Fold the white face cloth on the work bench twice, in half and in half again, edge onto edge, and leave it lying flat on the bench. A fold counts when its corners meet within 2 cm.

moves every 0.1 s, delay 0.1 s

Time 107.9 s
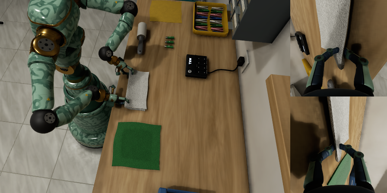C561 R477725366587550499550413495002t500491595i500504595e410671321 L481725408566574486426567508003t500511596i500497595e478676469

Lt500497500i500504499
Lt500520505i500476507
Lt500534502i500456503
Lt500536498i500455499
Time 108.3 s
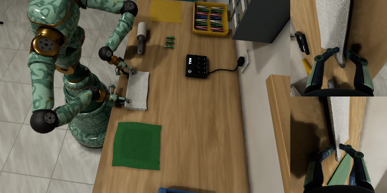C561 R477725366587550499550413495002t500491595i500504595e410671321 L481725408566574486426567508022t500520600i500487600e478676469

Lt500531494i500472495
Lt500534491
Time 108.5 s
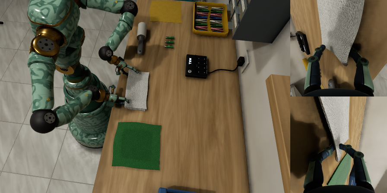C561 R477725366587550499550413495002t500491595i500504595e410671321 L482724408566574486427567508056t500524601i500457599e478675469

Lt500537488
Lt500539485
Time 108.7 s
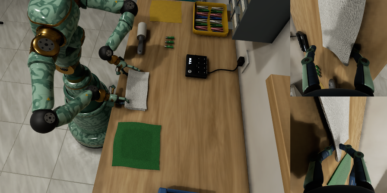C561 R477725366587550499550413495002t500491595i500504595e410671321 L482724408566574486427567507064t500526601i500452597e478675469

Lt500540484
Lt500539484
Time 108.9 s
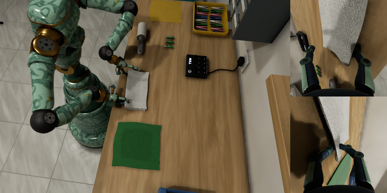C561 R477725366587550499550413495002t500491595i500504595e410671321 L482723408566574486427567507069t500530598i500451597e478675469

Lt500538485
Lt500537485
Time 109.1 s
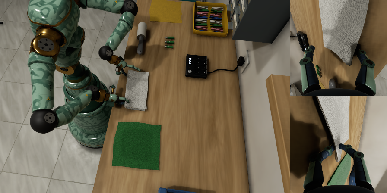C561 R477725366587550499550413495002t500491595i500504595e410671321 L482723408566574486427567507072t500533597i500451597e478675469

Lt500538484
Lt500538483
Lt500539482
hold
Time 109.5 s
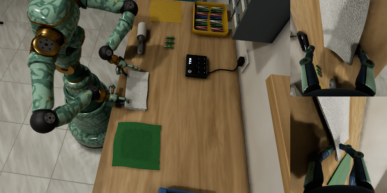C561 R477725366587550499550413495002t500491595i500504595e410671321 L482723408566574486427567507072t500534598i500451597e478675469

Lt500540481
hold
L496506502
L495506502
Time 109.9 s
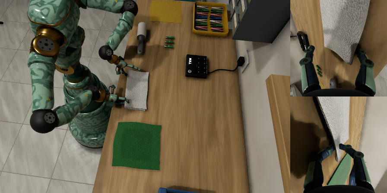C561 R477725366587550499550413495002t500491595i500504595e410671321 L482723408566574486427567507072t500534599i500451597e478675469

R500498502497500500500 L492504502
R500497503492500500500 L488502502500500502500
